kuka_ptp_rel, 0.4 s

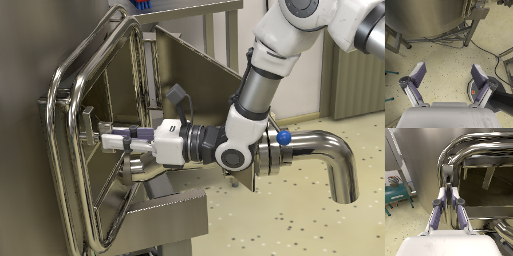R joints 116 18 96 -36 70 4, 754 -303 1120, 96 29 0, 29 -96 0, 12. L joints 159 37 124 56 -14 55, 546 268 1191, 53 -55 -64, -75 -66 -5, 96. Torso joints 767. Camera 161 429 1687, 44 -74 -51, -88 -48 -5

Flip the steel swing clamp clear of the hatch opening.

R: PTP_REL {A1 -0.32, A2 -0.12, A3 -0.57, A4 0.06, A5 -0.23, A6 0.13}
R: GRIP(31.9)
L: PTP_REL {A1 -0.44, A2 -0.49, A3 -0.41, A4 0.68, A5 -0.43, A6 -0.41}
